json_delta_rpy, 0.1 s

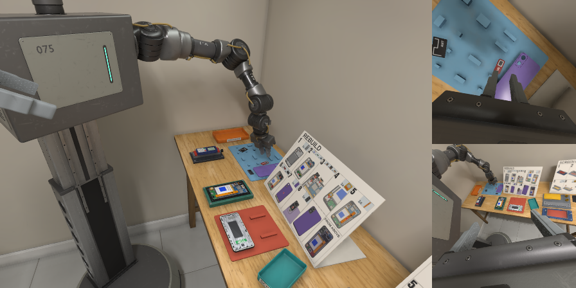R 368 -168 590, 10 81 -57, 99 -14 -3, 110. L 362 670 81, 10 34 -94, 99 -13 5, 26. Base. Camera 805 -266 719, -54 67 -51, 77 64 2

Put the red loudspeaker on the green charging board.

{"left": {"position": {"x": -1.0, "y": 5.4, "z": -7.7}, "rotation": {"roll": 1.6, "pitch": 0.6, "yaw": -3.4}}}
